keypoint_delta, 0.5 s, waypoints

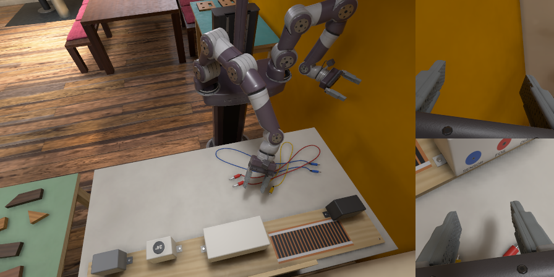R 153 790 348, -31 75 -59, -95 -22 22, 63. L 624 639 745, 68 7 -73, -69 40 -60, 94. Base. Camera 897, -4 79 61, 100 5 0

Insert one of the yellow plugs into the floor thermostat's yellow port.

R611522584433454468471489533 L500500501499500499499500499 B500500500
